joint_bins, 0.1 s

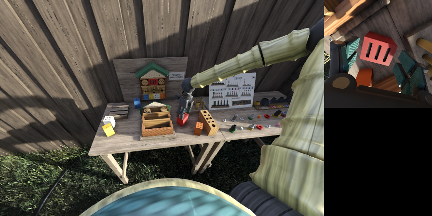R joints 139 45 22 118 -69 -52 12, 634 -325 107, -1 0 -100, 55 -83 0, 83. Torso joints 663. Base. Camera 131 -23 668, 72 -20 -67, -27 -96 0

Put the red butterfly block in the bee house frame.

125 128 128 128 125 129 130 190 129 128 128 128
